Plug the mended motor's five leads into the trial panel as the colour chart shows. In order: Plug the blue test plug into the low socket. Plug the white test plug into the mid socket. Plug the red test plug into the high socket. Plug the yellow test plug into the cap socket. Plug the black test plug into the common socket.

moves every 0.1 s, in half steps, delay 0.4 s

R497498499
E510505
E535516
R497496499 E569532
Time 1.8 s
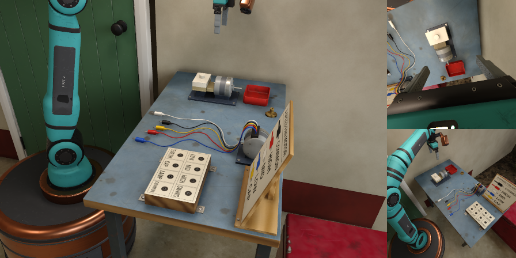C533 R527598576500600500531500595110

E601547
E620556
E619556
E599547
E564530
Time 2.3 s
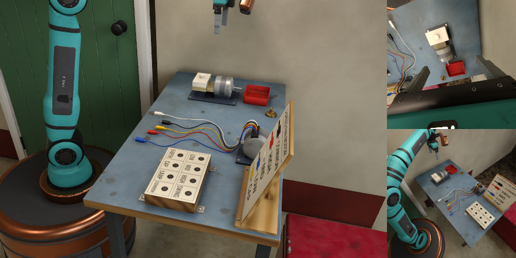C533 R527598576500600500531500595110

hold
hold
hold
hold
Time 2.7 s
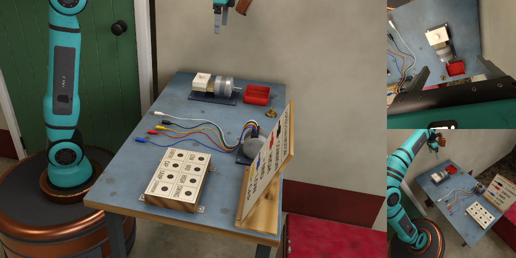C533 R527598576500600500531500595110

hold
hold
R484498482501502502460
R471500461501504502460
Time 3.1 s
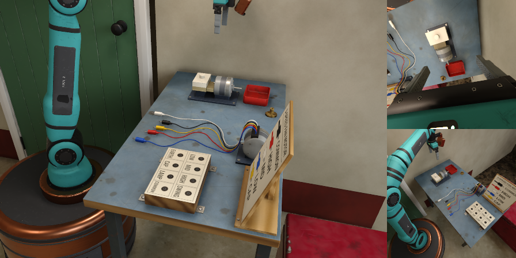C533 R527598576500600500531500595110

R448504431502508506460
R432508409504510507460
R421512394504508511472
R418516389504506511500
R417520388505504513500
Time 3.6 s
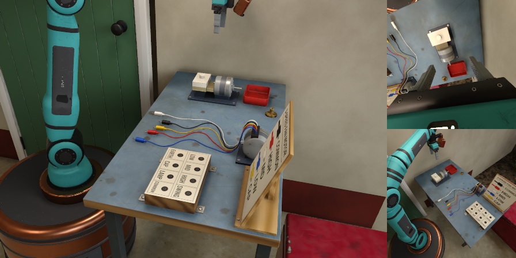C533 R524598572499600500532500595062

R418524388505502513500
R418526388506498515500
R420528390504494516500
R420532390505492517500
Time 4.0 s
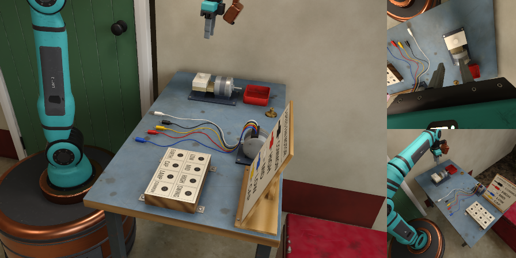C533 R510601553492600504537499593034

R419536390505490518500
R419540391504488518500
R419542393504486518500
R422544393504484518500
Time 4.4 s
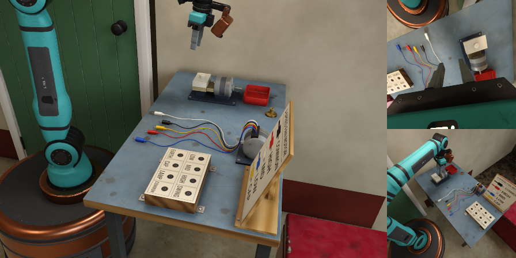C533 R497606535483598507534500594034

R423548394504484520500
R423550395504486520500
R424556396503488520500
R427560397503492520500
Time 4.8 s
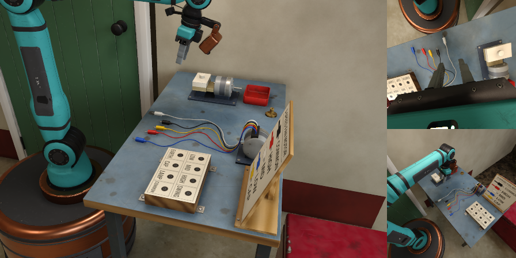C533 R486613520474596508528499596034

R427564400503496520500
R432570405502500520500
R433578408502504520500
R438586415502508520500
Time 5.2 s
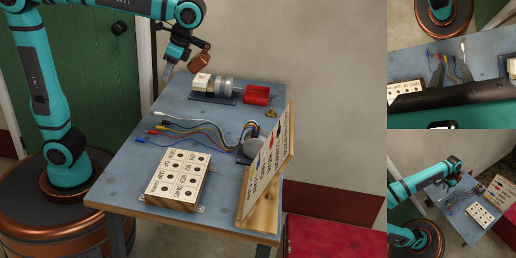C533 R474622503464593509522499598034

R443594423504512518500
R456594439501512514500
R468590455500512508500
R480574472
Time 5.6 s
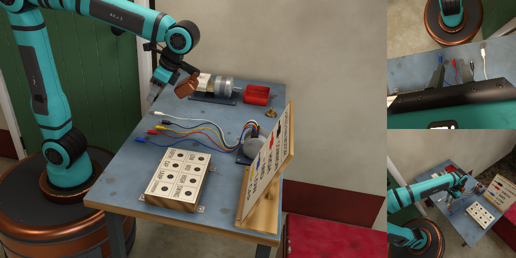C533 R462636487453587512524499597034

R487556485
R494532495
R497514499
hold
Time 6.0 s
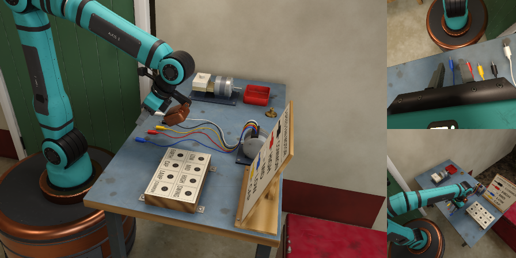C533 R457648480449585516530500595034

hold
hold
hold
hold
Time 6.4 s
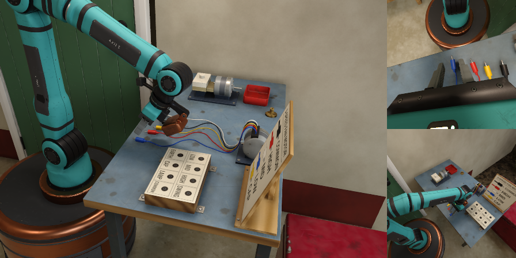C533 R457653479450585516530500595034

R498496501
hold
R496496501
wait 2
R497512503500502500500
R497528503
R495542504500504500500
